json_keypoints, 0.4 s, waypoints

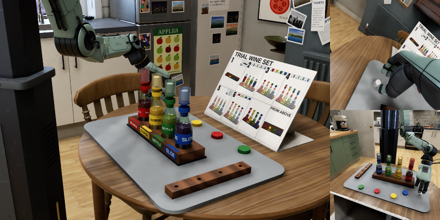R 658 -162 88, 0 0 -100, 57 -82 0, 36, tips 19 29 148, 31 83 150, 8 84 150, -13 49 80. Base. Camera -754 -533 576, 91 22 -35, 23 -97 0
{"arm": {"points": [657.7, -161.7, 207.6, 641.8, -138.8, 87.7, 673.4, -184.5, 87.6], "thumb": [19.3, 28.8, 148.2], "index": [31.2, 83.1, 149.6], "middle": [7.9, 83.8, 149.8], "ring": [-13.4, 48.7, 79.8]}, "base": [0.0, 0.0, 0.000]}

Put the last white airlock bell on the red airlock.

{"arm": {"points": [657.9, -162.6, 189.5, 641.9, -139.6, 69.5, 673.6, -185.5, 69.4], "thumb": [19.3, 29.8, 148.2], "middle": [7.9, 82.8, 149.8], "ring": [-13.4, 48.7, 79.9]}, "base": [0.2, 0.0, 0.000]}
